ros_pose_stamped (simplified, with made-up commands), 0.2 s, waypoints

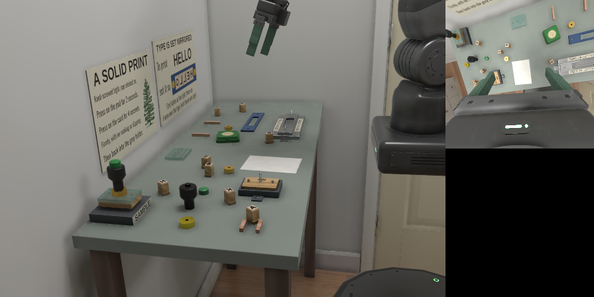R 475 87 296, 33 7 -94, -14 -98 -12, 110. Base. Camera 289 1219 441, 24 -91 -33, -97 -23 -6
pose: {position: {x: 0.4746, y: 0.0867, z: 0.2958}, orientation: {x: -0.982, y: 0.078, z: -0.166, w: 0.050}}
gripper: {position: 0.1100}
base: {forward: 0.0000, left: 0.0000, turn_left: 0.000}

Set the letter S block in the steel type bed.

pose: {position: {x: 0.4748, y: 0.0869, z: 0.2735}, orientation: {x: -0.982, y: 0.078, z: -0.167, w: 0.050}}
base: {forward: 0.0000, left: 0.0001, turn_left: 0.000}
